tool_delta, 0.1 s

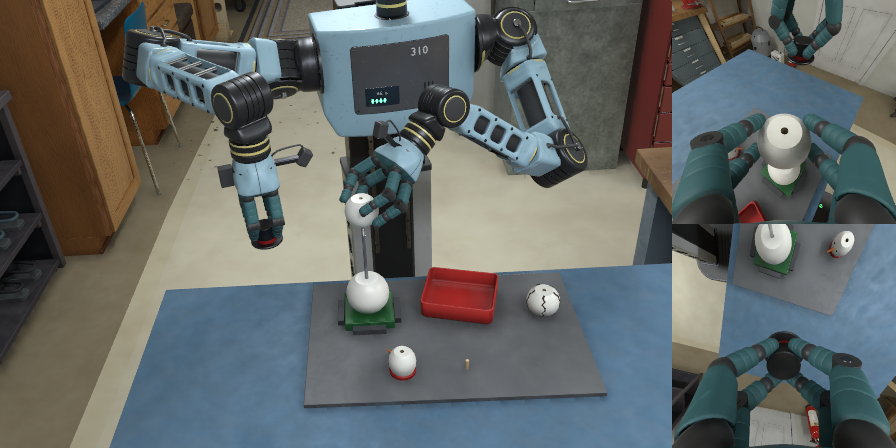R -167 605 918, 0 100 0, 28 0 -96, 9, tips 19 -13 130, 19 12 129, -19 7 129, -19 -7 129. L -9 621 985, -68 57 -46, -56 1 83, 38, tips 19 27 131, 19 -27 131, -19 -31 131, -19 31 131. Camera 863, -5 55 83, 100 8 0

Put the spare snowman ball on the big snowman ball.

R500500500500500500491t499515493i505475486m505486493r505513493 L498500501500500500485t500497500i500504499m500507498r500493499
